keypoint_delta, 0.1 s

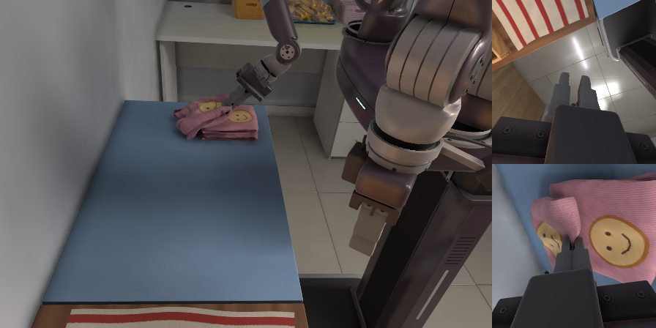R -7 534 983, -66 75 -3, 75 66 4, 4. L 172 341 318, 0 100 0, 52 0 85, 15. Base. Camera 1391, 4 60 80, 100 -7 0

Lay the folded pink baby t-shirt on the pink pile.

R509502501504504500498498500 L500500500500500500500500500 B500500500
